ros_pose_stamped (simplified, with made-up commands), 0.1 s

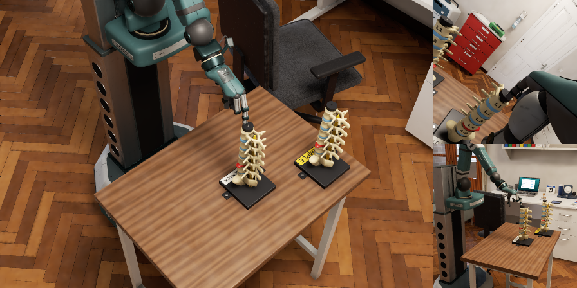R 514 -49 1031, 22 -3 -98, 97 -13 22, 52, tips 15 2 125, 12 95 124, 7 44 75. Base. Camera 1254 -775 2183, -47 41 -78, 66 75 0
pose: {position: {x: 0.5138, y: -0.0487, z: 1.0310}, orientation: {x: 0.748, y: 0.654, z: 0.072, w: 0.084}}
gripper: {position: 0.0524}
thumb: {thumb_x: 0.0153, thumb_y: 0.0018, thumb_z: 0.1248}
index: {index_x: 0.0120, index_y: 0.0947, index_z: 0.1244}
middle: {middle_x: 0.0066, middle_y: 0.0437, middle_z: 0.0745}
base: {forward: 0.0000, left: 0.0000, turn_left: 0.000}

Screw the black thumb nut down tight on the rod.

pose: {position: {x: 0.5223, y: -0.0353, z: 1.0249}, orientation: {x: 0.741, y: 0.664, z: 0.063, w: 0.071}}
gripper: {position: 0.0344}
thumb: {thumb_x: 0.0155, thumb_y: 0.0016, thumb_z: 0.1246}
index: {index_x: 0.0153, index_y: 0.0732, index_z: 0.1257}
middle: {middle_x: 0.0066, middle_y: 0.0437, middle_z: 0.0746}
